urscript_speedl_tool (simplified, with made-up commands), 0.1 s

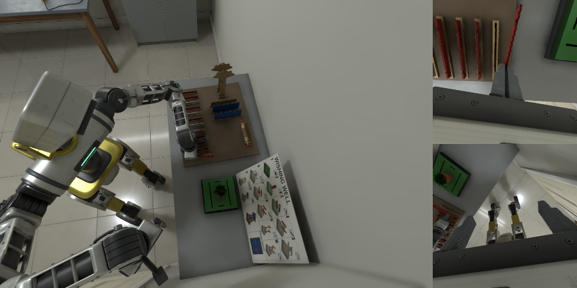R -156 674 -18, 0 100 -1, -51 0 -86, 110. L -62 1022 378, 16 99 0, 3 -1 -100, 3. Base. Camera 1123, 4 92 40, 100 -4 0

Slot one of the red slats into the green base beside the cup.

right: speedl(in_tool([0.000, 0.000, 0.000, 0.00, 0.00, 0.00]), a=5)
right: rq_move(0)
left: speedl(in_tool([0.092, 0.063, -0.033, -0.11, -0.01, 0.70]), a=5)
left: rq_move(255)
set_base([0.000, 0.000, 0.00])
